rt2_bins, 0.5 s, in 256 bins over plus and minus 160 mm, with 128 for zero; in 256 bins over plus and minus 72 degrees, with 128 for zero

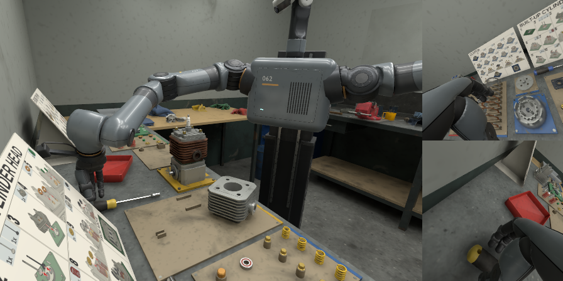R 650 -367 33, 11 19 -98, -49 -84 -22, 46, tips 17 16 124, 26 78 125, 6 78 125, -15 78 121. L 540 371 326, 0 0 -100, -100 0 0, 96, tips 17 13 122, 29 -106 123, 6 -107 125, -18 -107 121. Base. Camera 972 174 379, -84 -46 -29, -49 87 4

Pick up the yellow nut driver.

0 128 128 120 128 128 128 133 128 128 128 128 128 128 128 128 128 128 128 128 128 128 128 128 128 128 0 128 128 128 128 128 128 128 128 128 128 128 128 128 128 128
